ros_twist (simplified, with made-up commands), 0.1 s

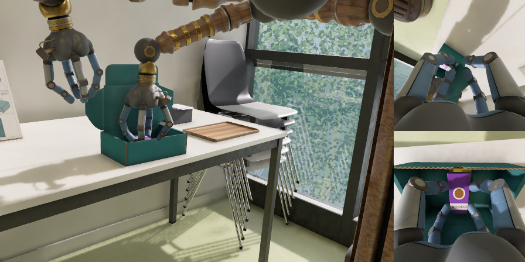R 732 -30 798, 0 0 -100, 74 67 0, 70, tips 0 -46 178, 44 1 178, 1 43 178, -45 -1 178. L 737 200 956, -1 -26 -96, 22 94 -26, 36, tips 0 28 179, 28 0 179, 0 -28 179, -27 0 179. Base. Camera -200 715 1128, 66 -71 -24, -72 -69 6

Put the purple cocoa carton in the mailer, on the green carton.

right_twist: {linear: {x: 0.000, y: -0.001, z: -0.006}, angular: {x: 0.00, y: 0.00, z: 0.00}}
right_gripper: {position: 0.070}
right_thumb: {thumb_x: 0.000, thumb_y: -0.045, thumb_z: 0.014}
right_index: {index_x: 0.050, index_y: 0.031, index_z: 0.015}
right_middle: {middle_x: 0.031, middle_y: 0.050, middle_z: 0.015}
right_ring: {ring_x: -0.055, ring_y: -0.031, ring_z: 0.015}
left_twist: {linear: {x: 0.000, y: 0.000, z: 0.000}, angular: {x: 0.00, y: 0.00, z: 0.00}}
left_gripper: {position: 0.036}
left_thumb: {thumb_x: 0.000, thumb_y: 0.000, thumb_z: 0.000}
left_index: {index_x: 0.000, index_y: 0.000, index_z: 0.000}
left_middle: {middle_x: 0.000, middle_y: 0.000, middle_z: 0.000}
left_ring: {ring_x: 0.000, ring_y: 0.000, ring_z: 0.000}
cmd_vel: {linear: {x: 0.000, y: 0.000}, angular: {z: 0.00}}
